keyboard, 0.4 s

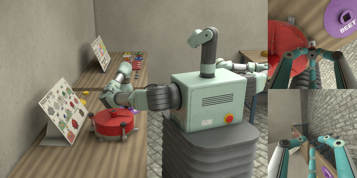R 483 609 1718, -3 58 82, -48 71 -52, 38, tips 0 -27 147, 23 14 146, -23 13 146. L -69 726 1577, 0 100 -1, 23 1 97, 27, tips 0 21 146, 18 -11 147, -20 -11 146. Base. Camera 844, -1 37 93, 100 3 0

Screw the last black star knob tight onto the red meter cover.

R> x1 L> d1 z10 thumb 0 8 0 index 9 -5 1 middle -8 -5 1
